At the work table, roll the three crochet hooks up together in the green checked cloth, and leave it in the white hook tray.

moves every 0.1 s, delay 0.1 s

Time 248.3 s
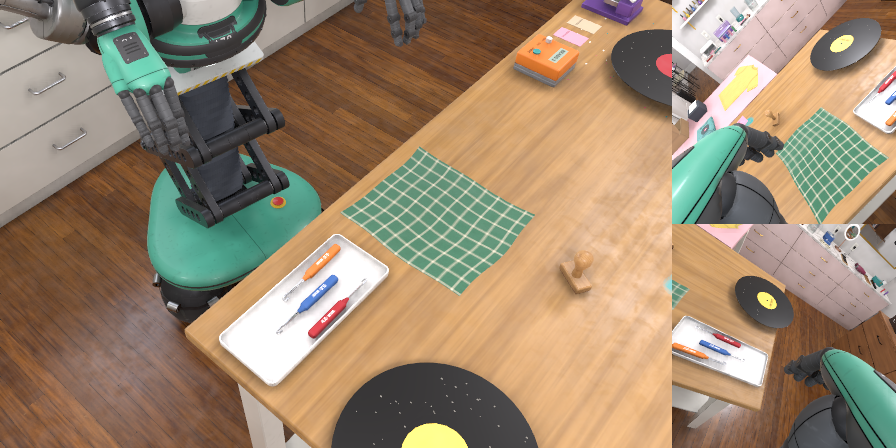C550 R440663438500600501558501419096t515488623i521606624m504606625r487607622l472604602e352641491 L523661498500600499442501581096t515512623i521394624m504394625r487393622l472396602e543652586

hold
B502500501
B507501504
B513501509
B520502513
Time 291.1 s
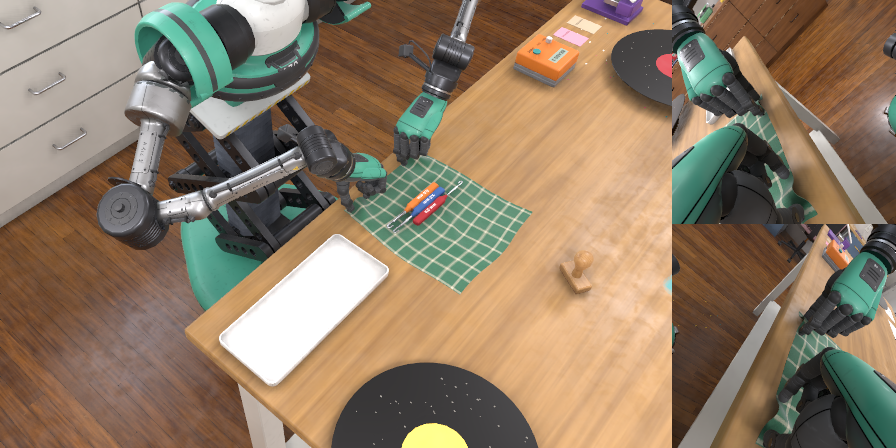C550 R515740469507599492569500572018t514523625i515568625m506543574r490540566l478539560e419715434 L543739497508599493569500573016t514476625i515433625m506457574r490460566l478461560e578689597

R503503503t501507499i500496500 L498504497t501492499i501505500
R503503503t501507499i500496500 L497504497t501491499i501505500
R502503502i500497500 L497504497t501491499i500505500
R502503502i500497500 L498504498i500504500
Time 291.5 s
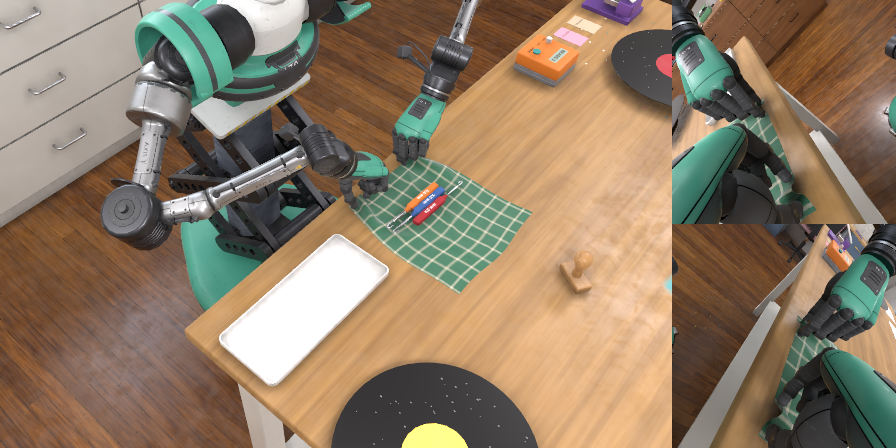C550 R516740470507599492569500572009t514528624i515562625m506543574r490540566l478539560e420715434 L543739496508599494569499573009t515471625i516438625m506456574r490460566l478461560e579689595

R502503503t500503500i500497500 L498504498t500494499i500504500
R503502503t500504500 L498503498i500504500
R503499501i500497501 L500500498t501494499i501504500
R504494498501500501500t501505500 L502495498t500496500i500504500
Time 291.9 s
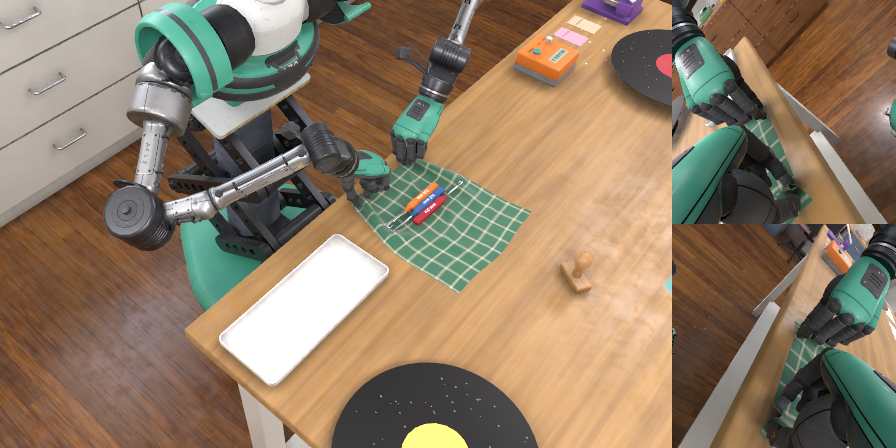C550 R517740471507599492569500572005t514530624i516558625m506543574r490540566l478539560e422716434 L542739495508599493569500573000t515465624i516444625m506456574r490460566l478461560e579689594

R505488496502500502500t501505500i500496500 L505489496502500502500i500504500
R506483495504500504500t501504500i501494500 L506484494504500504500t500497501i501504500
R507482494506500506500t501505500 L507482493506500506500t500496500i501505499
R507483494506500506500t500504500i501495499 L507483493506500506500t500494500i501506498
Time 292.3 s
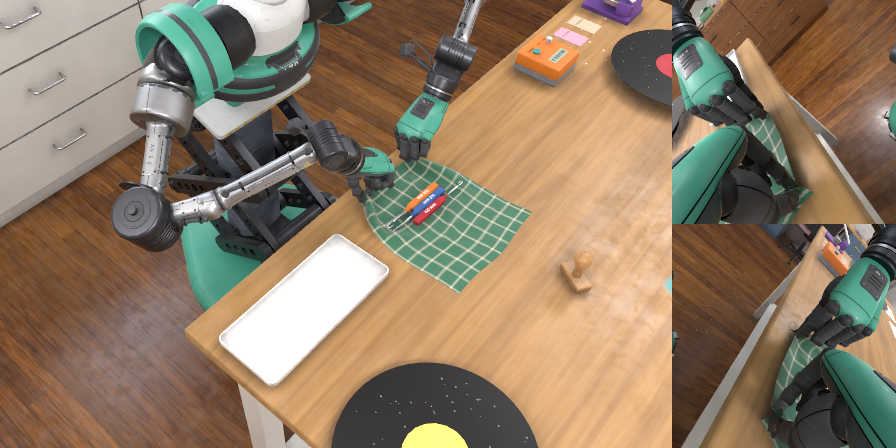C550 R519736469504600495569501572000t515536624i516554626m506543574r490540566l478539560e425715433 L543736494505600496569499573000t515462625i516447626m506456574r490460566l478461560e579688592

R505489496504500504500t500504500i501494498 L505489496504500504500t500492499
Rt500506500 Lt500494499i500504499
Rt500507500 Lt501491497i501509497m500500498r500500498l500500498
R499500500t500505499i500498500 Lt502490496i502511496m500500497r500500497l501500497
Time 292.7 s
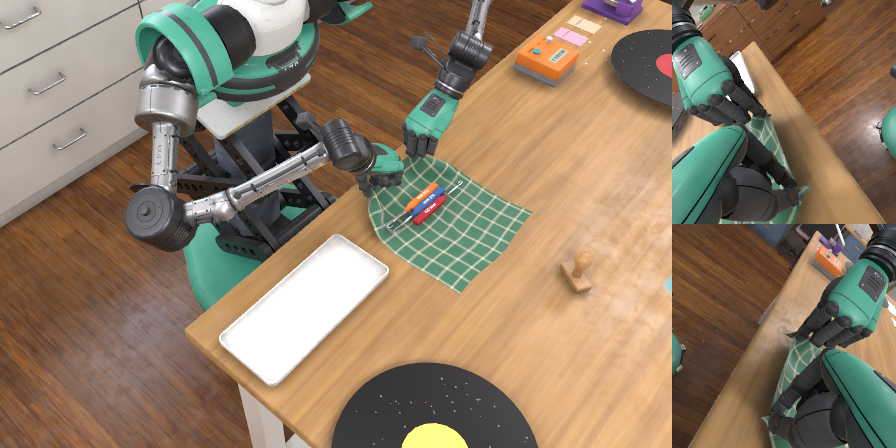C550 R521731468499600501569500572000t515538625i517552626m506543574r490540566l478539560e431714433 L545731492499600502569499572000t514461626i516446626m506456574r490460566l478461560e580687588

Rt501509497i501493498m500500498r500500498l501500499 Li502511496m500500497
Rt501511496i501490497m500500497r500500497l501500497 Lm500500497r500500497l501499497
Rm500500497 Lm500500497r500500497
Rm500500497r500500497 Lm500500497l500500498
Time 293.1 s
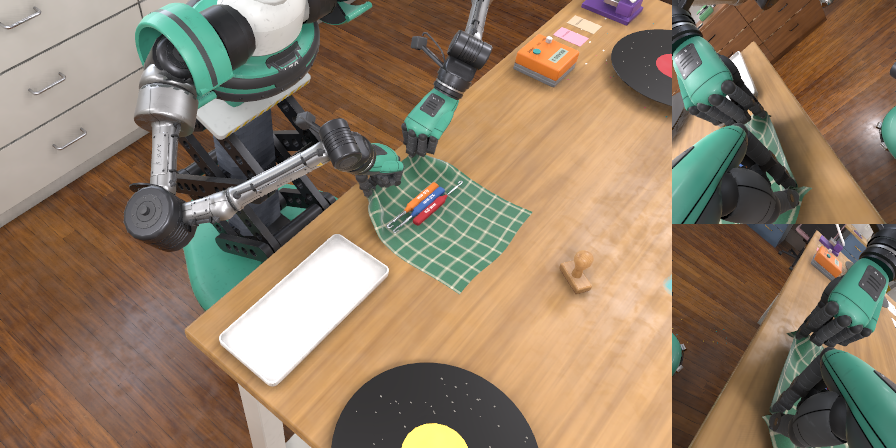C550 R520731468499600501569500572000t514539625i516552626m506544572r490540565l479539558e430714432 L545731492499600502569499572000t514461625i517447626m506456571r490460563l479461557e580687589

R501499499500500501500m500500497r500500497l500500498 L501499499501500501500m500500497r500500497l500500498
R509493491504500505500m500500497l500500498 L510493491504500505500m500500497l500500498
R519486482509500509500m500500497r500500497l500501498 L520486481508500509500m500500497r500499498l500499498e502496472
R527485475512500512500m500500497l501501498 L528485474511500511500r500499498l500499498e502495460
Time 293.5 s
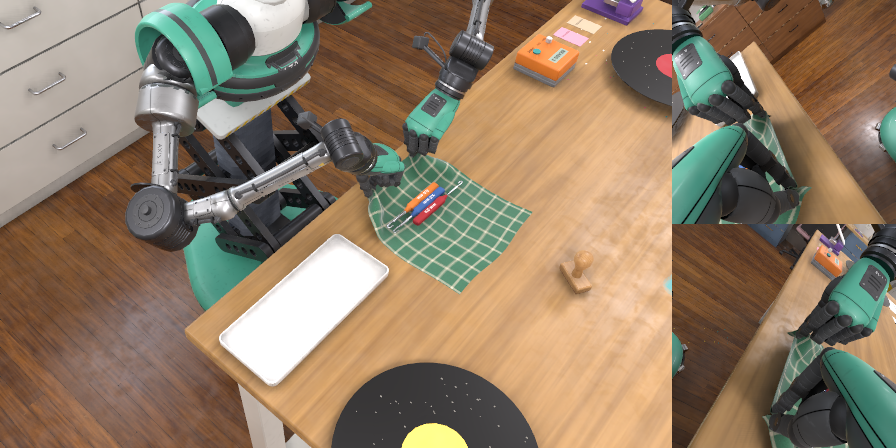C550 R521730467496600502569501572000t514539625i516552626m506544569r490540561l479540555e433714432 L546730492497600504569499573000t514461625i517447626m506456567r490460560l479460554e580688587

R529490473511500512500m500500497r500501498l500501498e543489502 L530489471512500512500m500499498e499498455
R530499472510500512500m500501498l500501498e541489505 L530499471511500512500r500499499e496504453
R529506473510500510500r500501499e539489509 L529506472510500511500e492506453
R523517478508500509500m500501499r500501499 L524517478509500508500r499499499e490509460
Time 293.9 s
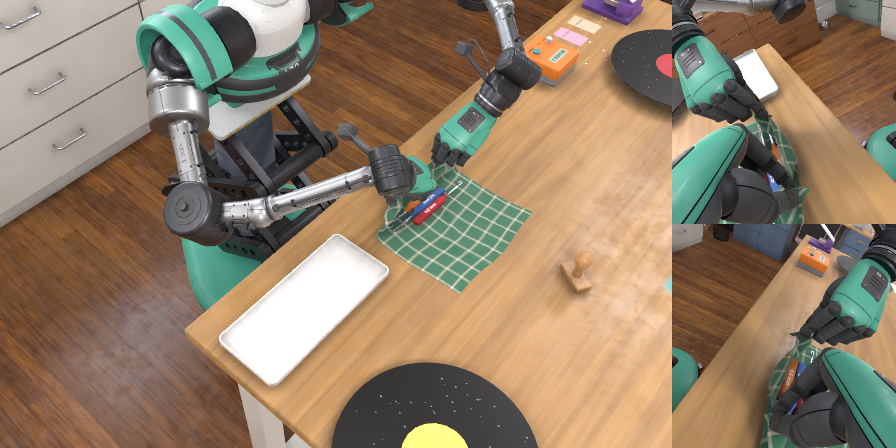C550 R532726457480596518569501573000t514539625i517552626m506544565r490541559l478541553e449710433 L557726481480596519569500572000t514461625i517447626m506455564r490459558l478459552e579687570

R517521484506501507500r500501499 L518521483507500506500e490510467
R511524489504501505500r500501499 L512523489505500505500e491510476
R508522492503500504500 L509521492503500504500
R504514495t502507497i501495498m500499502r500500501l501499501 L505514496t501493498i501506498m500501502r500500502l500500502
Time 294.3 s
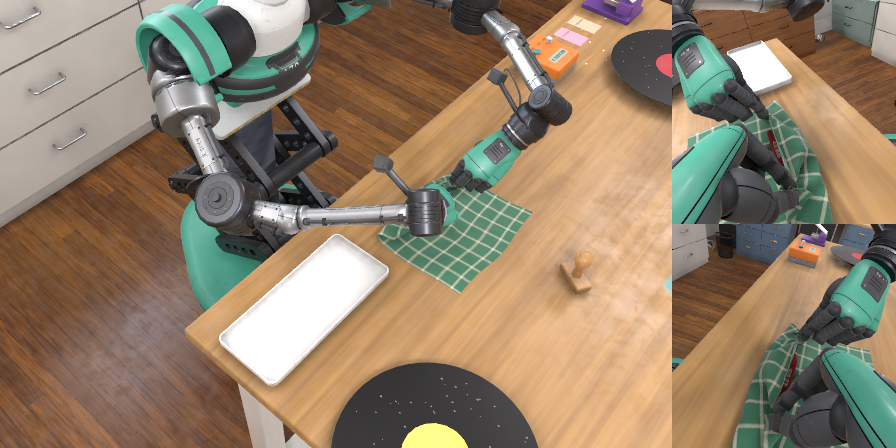C550 R539733450470591528569501572000t514539625i517552626m506545564r490542558l478541552e461709437 L564733474470591529569500572000t514461625i517447626m506455564r490458557l478459552e575691555

Rt501499499i500503500m500499507r500498503l500499502 L502506499501500500500t501501499i500498500m500501507r500500504l501502503
Rt501494499i499509500m500498508r500500505l500499504 Lt501506499i499492499m500501508r500502508l500501504
Rt501493500i499509500m500500507r500499504 Lt501507499i499491499m500500507
Rt500494500i499508500m500500503 Lt500506500m500501503l500500502
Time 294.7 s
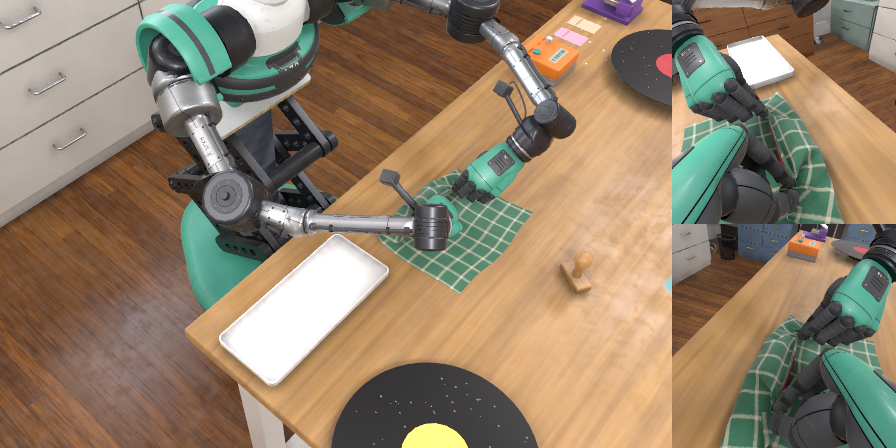C550 R540736449468590529569501573000t515538624i516555626m506543570r490541560l478540554e463709438 L565737473469590531569500572000t515462624i517445626m506457570r490459561l478460555e574692552

Ri499503500m500501502r500500502l500500502 Li499497500m500500502r500500502l501500502
Rm500500501r500500502
R501498500500500499500t500498500i500502500l500500502 L500498499499500499500t500503500i499496500l500500502
R505489496496500495500t500493500i500507500r500500502 L504489496495500495500t500509500i500491500
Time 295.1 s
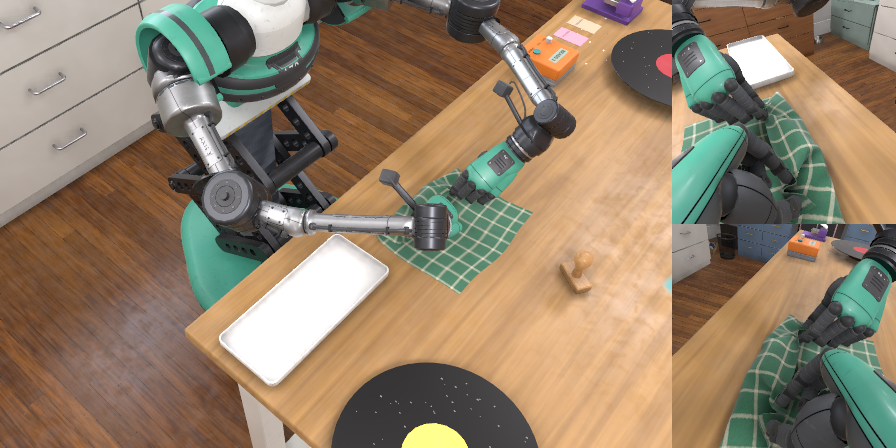C550 R540736449468590529569501573006t515532624i515561626m506544574r490541564l478540557e463709438 L565737473469590531569499572006t515468624i515439625m506457574r490460566l479460558e574692552

R509479492492500491500t500488500i500513500 L509479492491500491500t500512500i500488500l500500501
R513475486489501489500l501499501 L515476488489499488500
R516480481489502488500 L521480485489498488500
R521490473489503489500 L528490481491497489500
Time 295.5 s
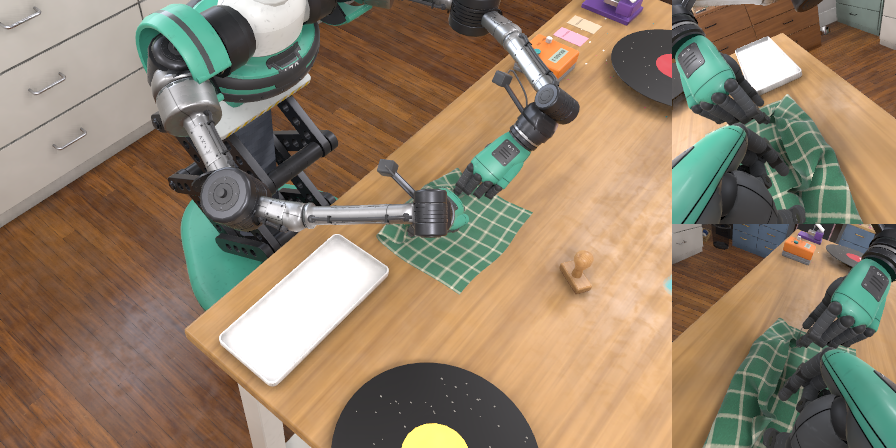C550 R544730445477595521569501572021t515522624i515572626m506544574r490541566l478540559e463706437 L569731470478595521569499572022t515479624i515427625m506456574r490460566l478460559e575689554

R525500468490504491500 L534499478492496490500l501501501
R526505466491504492500 L537505477492496491500e492496482
R526506467492504492500 L537505478492496491500
R523505470492504493500 L534504480493496491500
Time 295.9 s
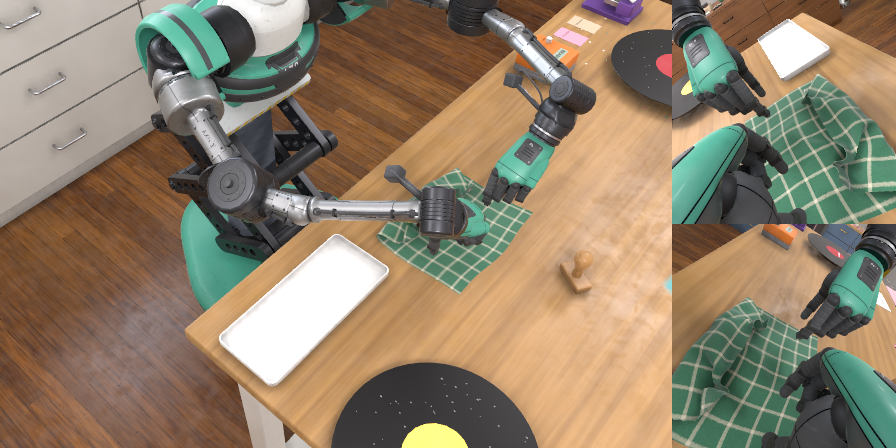C550 R554729433491599508573501569024t515520624i515574626m506544574r490541566l479539559e467702438 L582729461491599509565499576025t515481624i515426625m506456574r490460566l479461560e573687549

R520503474493504494500 L528503483494496493500
R512502484495502496500 L517503490496498495500
hold
L501500500
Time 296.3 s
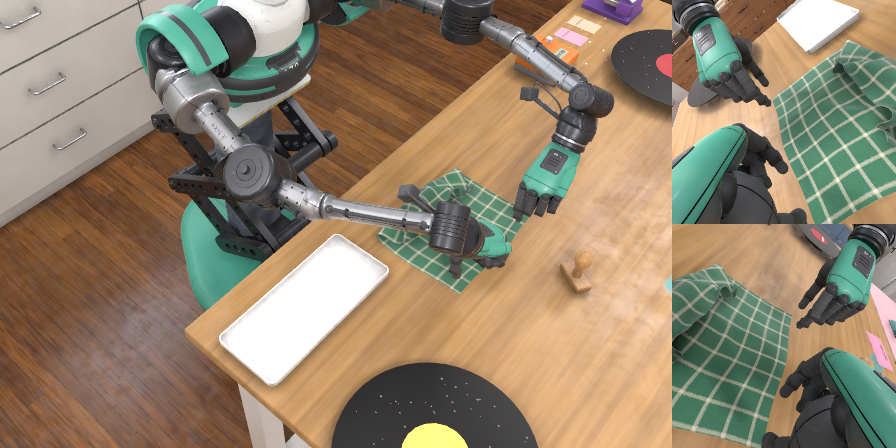C550 R562730422499600500576501565024t515520624i515574626m506544574r490541566l479539559e473697441 L594731454500600501562500579025t515481624i515426625m506456574r490460566l479461560e569686541

hold
hold
R501509502 L498508502
R502516504 L498516504
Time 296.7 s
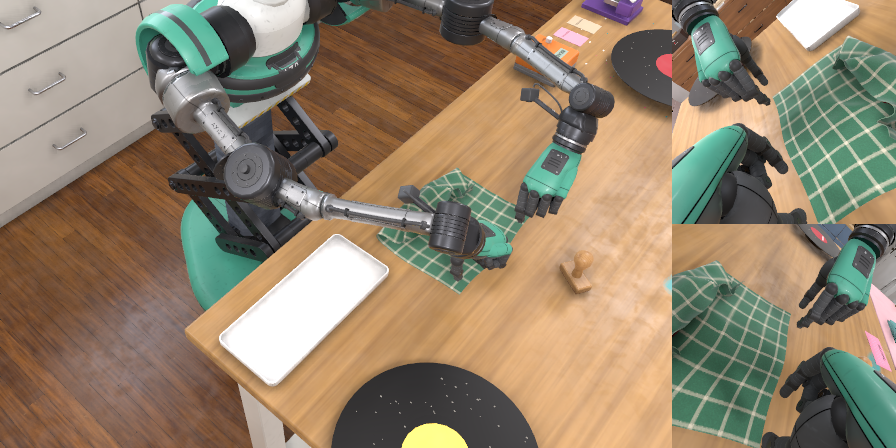C550 R562730422500600499576501565024t515520624i515574626m506544574r490541566l479539559e473697441 L594731454501600500562499579025t515481624i515426625m506456574r490460566l479461560e569686541

R503520505 L498520504
R502516504 L499516503
R501513502 L499513501
R499511501 L500510501
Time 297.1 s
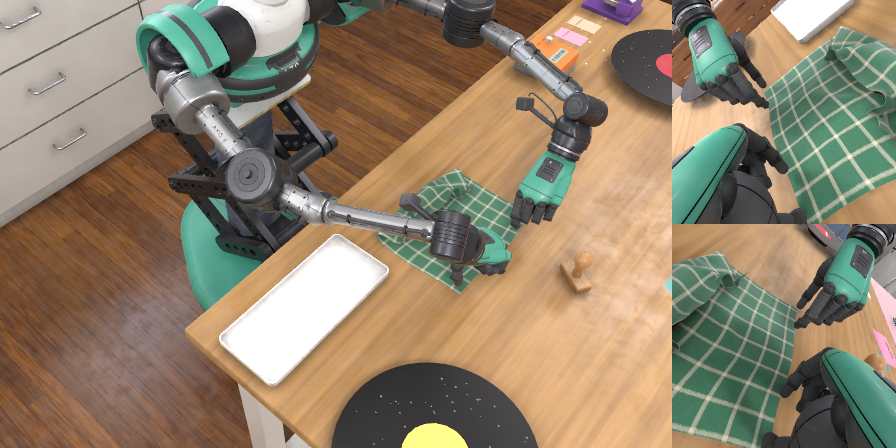C550 R563737424499600500576501565024t515520624i515574626m506544574r490541566l479539559e473701441 L593738455501600501562499579025t515481624i515426625m506456574r490460566l479461560e570690544

L499506500
R499505500 L500504501
Li500499501
hold
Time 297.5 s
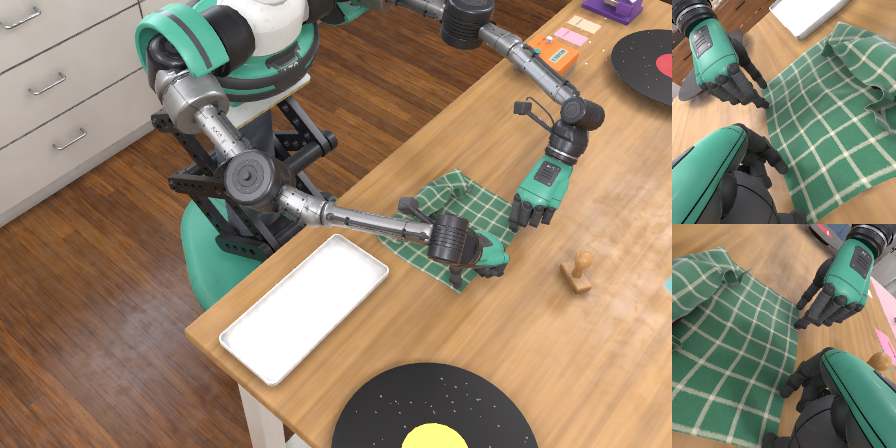C550 R563739424500600499576500565024t514519624i515574625m506544574r490541566l479539559e473702442 L593739455501600500562500579025t515481624i515426625m506456574r490460566l479461560e570691544

hold
R501503500t501506500i500495500 L499504499t500495500i500504500
R502502501 L498504498i500505500
R502502502 L498504498501500500500t500495500
R502502502t500505500i500495500 L498504498t500496500i500504500
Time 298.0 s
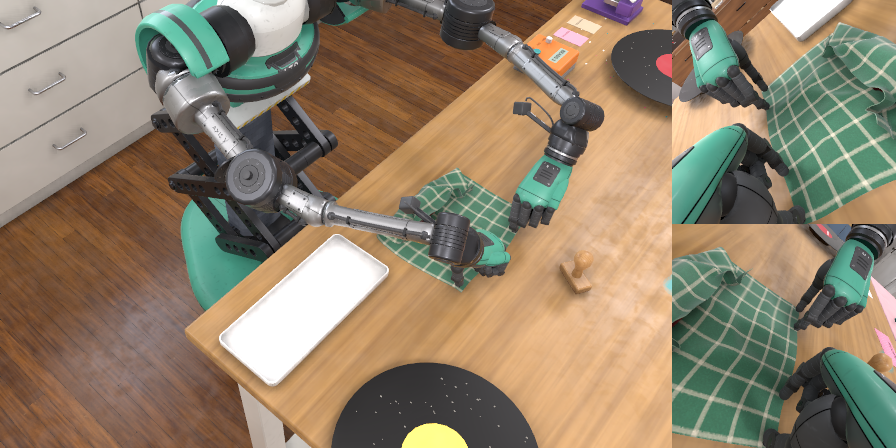C550 R564739424500600500576500565019t515524624i515571625m506543574r490541566l479539559e473702442 L593739455500600500562500579019t515477624i515429625m506457574r490460566l479461560e570691544

R502502502t500504500i500495500 L498504498t500496500i500504500
R502502502t500504500i500495500 L498504498t500496500i500504500
R502502502t500504500i500495500 L498504498t500496500i500504500
R502502502t500504500i501495500 L497504497t500495500i500504500
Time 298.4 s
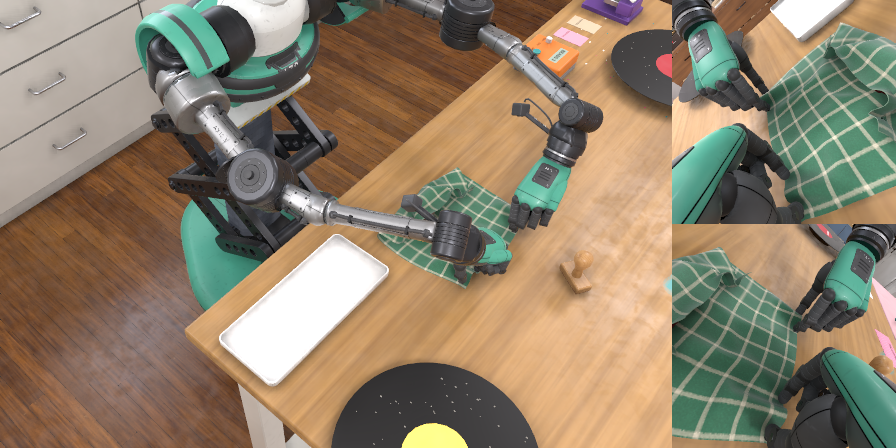C550 R564739425500600499576500565013t515528624i515567625m506543574r490541566l479539559e474702442 L592739454500600500561500579015t515474624i515433625m506457574r490460566l479461560e570691543

R502502502t500504500i501494500e500497500 L497504497t500495500i500504500
R502503502t500504500i501494500 L498504498t500495500i500504501
R502503502t500505500i501495500 L498504498t500495500i500503501
R502503503t500505500i501494500 L497504498t500495500i500504500
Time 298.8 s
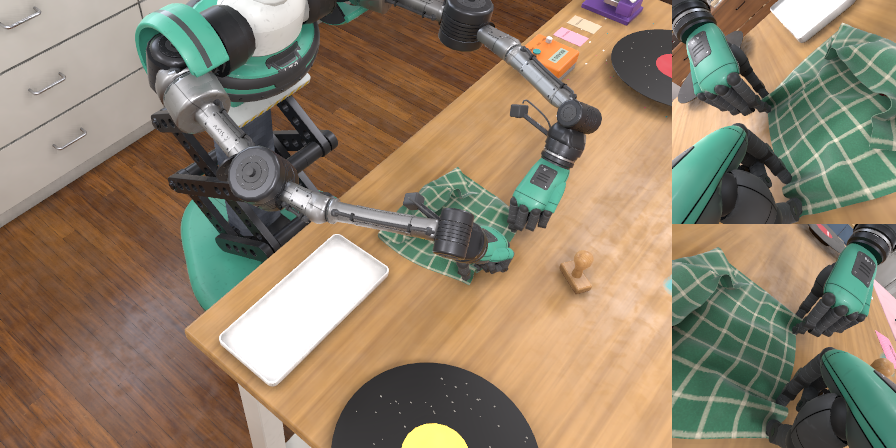C550 R565739426500600499576500565004t515533625i516560626m506543574r490541566l479539559e474701442 L591739453501600500561500579007t515469625i515439626m506457574r490460566l479461560e569691542

R502503502t500505500i501494500 L497504498t500495500i501506500
R502502502t500505500i501494500 L498504498t500495500
R500499502t500505500i501494500 L498500499t501494500i501505500
R498494503499500500500t500505500i501494499 L497496502t501494500i501505500
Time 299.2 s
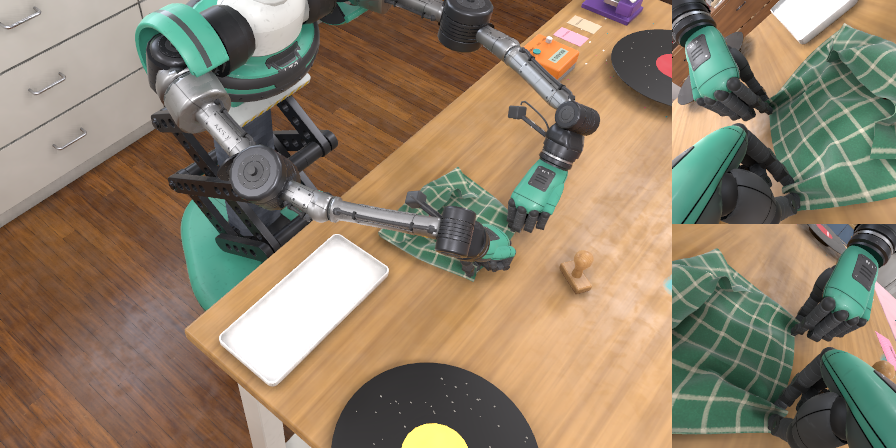C550 R566739427500600499576500565000t515538625i517555626m506544574r490541566l479539559e475701443 L590739452500600500561500579000t515465625i516445626m506456574r490460566l479461560e569691542

R496488504498500498500t500507500i501493498 L495490504498500498500t500494499i500505499e510492518
R494482506496500495500t499508499 L494484506496500495500t500493500i501506499
R493481507495500494500t500507497i500494498 L492481508494500494500t500492499
R493482507494500494500t501511496i501489497m500500497r500500498l500500498 L492483507494500494500i500502499
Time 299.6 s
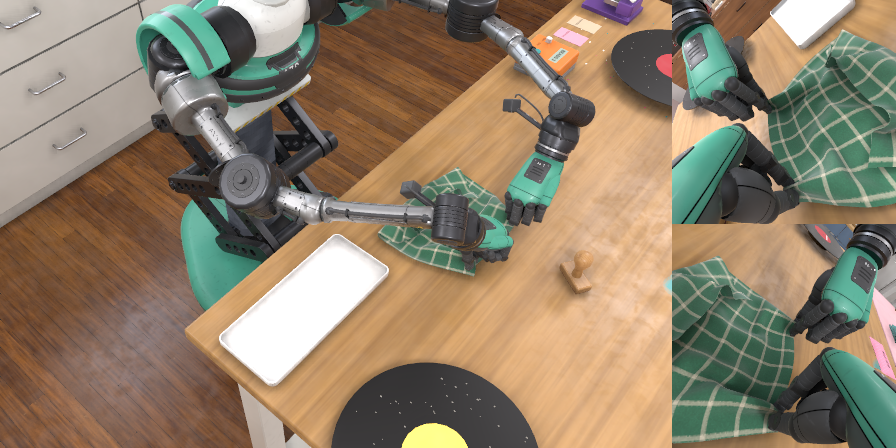C550 R565734429504600495576500565000t515539626i517553626m506544574r490541566l479539559e470702440 L588735453505600497562499579000t515461626i516447626m506456574r490460566l479461560e572688547

R495490504496500496500r500500497 L495489505t501492497i501507498r500500499l500500499
R498496502m500500497l501500497 Lt501488496i501511497m500500497r500500497l500500498
Rm500500497r500500497 Ll501500497
Rm500500497r500500497l501500498 Lm500500497r500500497
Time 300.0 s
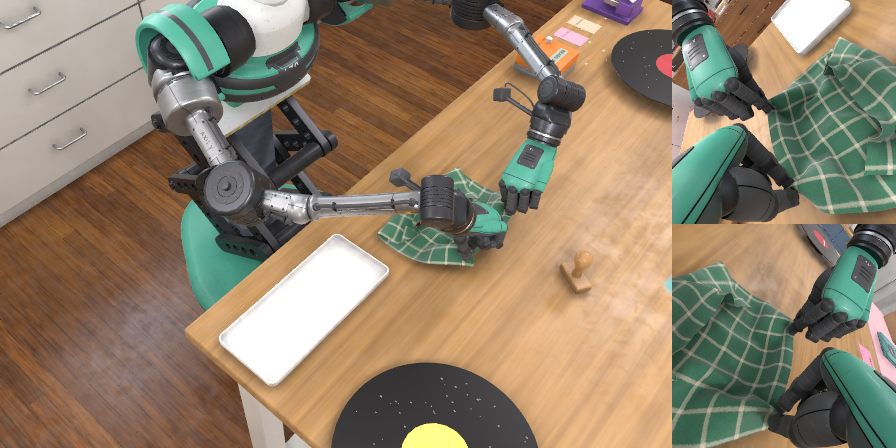C550 R563730430509599491576500565000t514538626i517551626m506544571r491540563l479539557e465704437 L587731455509599492561500579000t514461626i516447626m506456573r490460565l479461558e575687555

Rm500500497l500500498 Lm500500497r500500497l501499497
Rm500500497r499500497l500500498 Lm500500497r500500497
R496491504499500498500m500500497l500501498 L496492504498500498500m500500497r500500497l500500498
R488478511496500495500m500500497r500501498 L489478510495500495500m500500497r500500497l500500498
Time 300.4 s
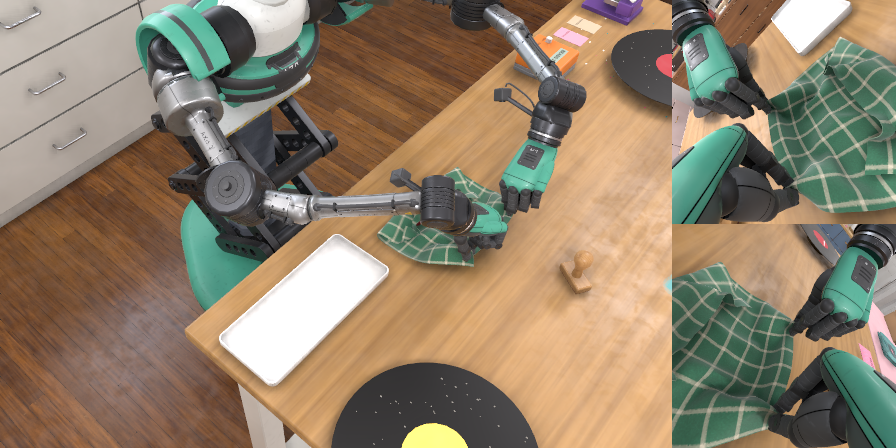C550 R563730430508599491576500565000t514538626i517551626m506544567r490540560l479539554e465704437 L587731455509599492561500579000t514461626i516447626m506456569r490460561l479460555e575687554

R479466519493500493500m500501498l500501499 L481465518493500493500m500500497r500499498
R471462527492500492500r500501499l500501499e464498485 L472461526492500492500m500500497r500499498l500499498
R467465532492500491500r499501499e462497486 L467465531492500492500m500499498
R463472535493500492500 L463472535492500492500r500499499l500499499
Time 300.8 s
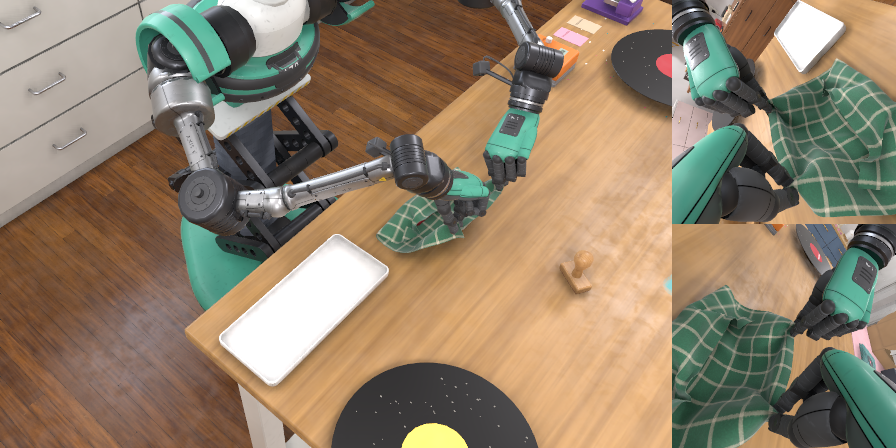C550 R555718438518597481576498565000t514538626i517551626m506545565r490541558l479541553e455704433 L579718462519597483561502579000t514461626i516447626m506456565r490460559l478460553e579682567

R461482537493500492500r500501499 L461483537493500492500e500489547
R459492539494500493500 L459493538494500493500r500498499e497492545
R459504539494499494500 L459505538494500494500
R460515538495499495500 L460515538495501495500
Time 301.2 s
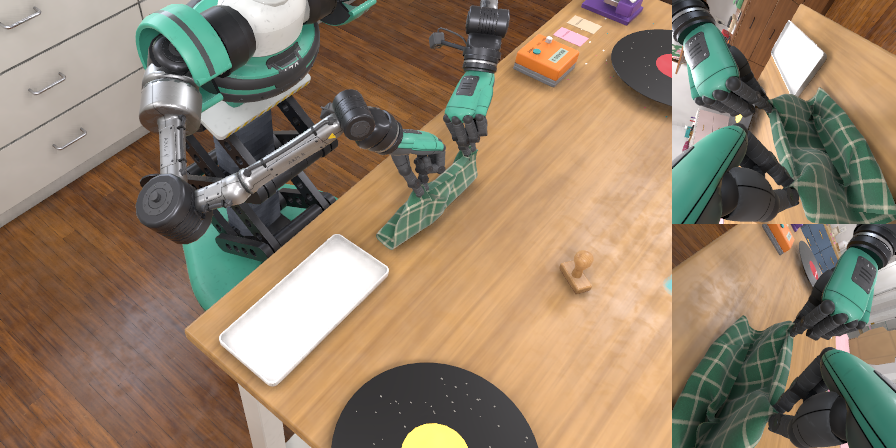C550 R542712451528592473576497565000t514538626i517551626m506545565r490542557l478541552e438704429 L566712475529592474561503579000t514461626i516447626m506455565r490459558l478459552e579678587

R465526534495500496500 L464526534496501496500
R472530527496500496500 L471530527497500496500
R479532520497499497500 L478531519497500497500
R484533515498499498500 L483532515498500498500
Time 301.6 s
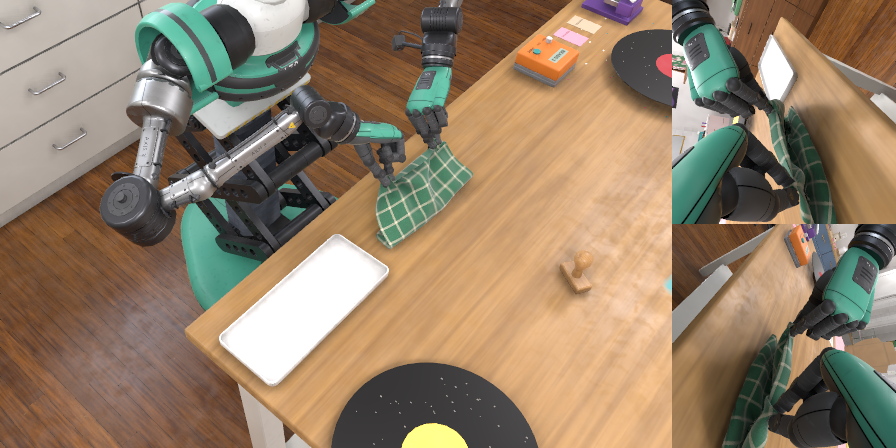C550 R527721465535587465575496566000t514538626i517551626m506545565r490542557l479541552e423707430 L551722489536587467562504579000t514461626i516447626m506455565r490457557l478459552e577681601

R487533512 L487532512498501499500
R489531510499500498500 L489532510499501499500
R492524507499500498500t501511496i501492497r500500501 L492524508499500498500t501490497i501509497r500500501
R496512504499500499500t501504498i500499499m500499504r500500503l501499502 Lt501497498i500502499m500501504r500502503l501501503
